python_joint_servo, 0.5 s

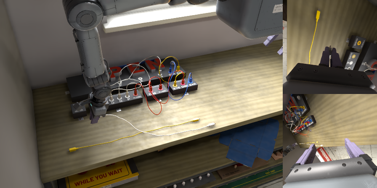R joints -53 50 34 132 -73 -5 -70, 209 -319 240, 13 51 -85, -18 -83 -53, 94. L joints 24 88 -99 100 -1 -22 3, 201 582 70, 25 18 -95, 96 5 26, 11. Torso joints 627. Base. Camera -694 687 897, 74 -27 -62, -34 -94 0
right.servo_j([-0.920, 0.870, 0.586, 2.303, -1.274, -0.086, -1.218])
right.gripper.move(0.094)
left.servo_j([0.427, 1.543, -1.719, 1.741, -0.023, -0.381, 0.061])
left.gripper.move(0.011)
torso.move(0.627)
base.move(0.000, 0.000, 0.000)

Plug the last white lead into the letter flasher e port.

left.servo_j([0.510, 1.495, -1.609, 1.582, -0.211, 0.040, 0.283])
left.gripper.move(0.000)
